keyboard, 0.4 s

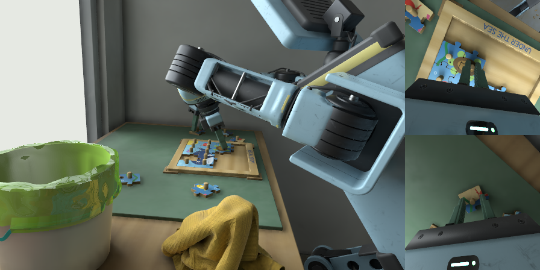R -7 312 1263, -17 97 17, 72 0 69, 33. L 86 306 1012, 41 91 5, 12 0 -99, 11. Base. Camera 348, 1 26 96, 100 -4 0

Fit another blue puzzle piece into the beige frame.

R> x33 L> z22
